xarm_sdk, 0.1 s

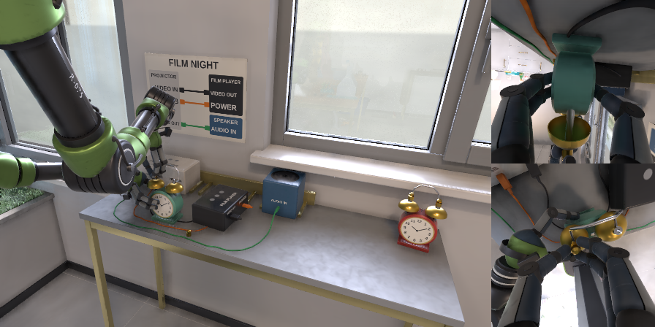R 532 80 158, 2 -6 -100, -4 -100 6, 6, tips 0 -12 145, 12 13 147, -12 9 146. L 537 63 66, 16 -90 -41, 99 17 0, 44, tips 0 30 144, 12 -31 146, -12 -31 146. Base. Camera -94 -657 578, 78 49 -38, 54 -84 2
right.set_servo_cartesian([532.5, 80.1, 158.2, 176.7, -1.2, -2.5])
right.set_gripper_position(40)
right.move_thumb(0.0, -11.9, 144.9)
right.move_index(11.5, 13.2, 146.9)
right.move_middle(-11.5, 9.1, 145.9)
left.set_servo_cartesian([536.7, 62.9, 66.0, -179.9, 65.5, 100.0])
left.set_gripper_position(294)
left.move_thumb(0.0, 30.0, 144.4)
left.move_index(11.5, -30.7, 146.2)
left.move_middle(-11.5, -30.6, 146.1)
base.move(0.0, 0.0, 0.0)

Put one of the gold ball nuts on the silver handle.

right.set_servo_cartesian([533.1, 78.4, 156.6, 179.0, -7.9, 9.8])
right.set_gripper_position(106)
right.move_thumb(0.0, -16.9, 146.0)
right.move_index(11.5, 17.2, 146.9)
right.move_middle(-11.5, 17.1, 146.9)
left.set_servo_cartesian([536.0, 63.2, 60.8, -179.9, 65.1, 100.1])
left.set_gripper_position(196)
left.move_thumb(0.0, 3.1, 135.3)
left.move_index(11.5, -7.2, 139.7)
left.move_middle(-11.5, -6.7, 139.1)
base.move(0.1, -0.1, 0.0)
